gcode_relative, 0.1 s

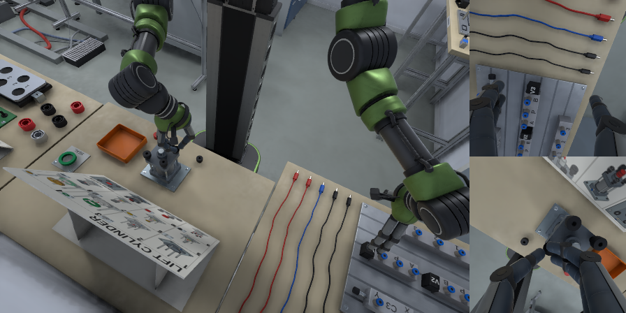R 443 13 135, 1 -1 -100, 59 -81 1, 4, tips 0 -13 146, 12 7 144, -12 11 146. L 442 593 140, 0 0 -100, -100 0 0, 126, tips 0 75 145, 12 -74 147, -12 -74 147. Base. Camera 807 267 726, -56 -12 -82, -35 93 10

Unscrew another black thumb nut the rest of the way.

T1 G91 G1 X0.6 Y0.3 Z9.0 A-0.3 B-0.4 C0.8 S8.9
T1 M100 (index) 0.0 0.8 1.1
